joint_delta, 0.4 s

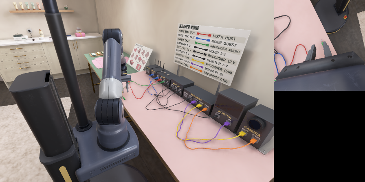R joints -63 50 73 -7 81 167, 280 379 892, -8 -41 -91, -98 19 0, 27. Torso joints 495. Base. Camera -44 -482 1429, 38 77 -51, 89 -45 -1

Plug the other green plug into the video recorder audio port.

R491498516509485511500 B500500500
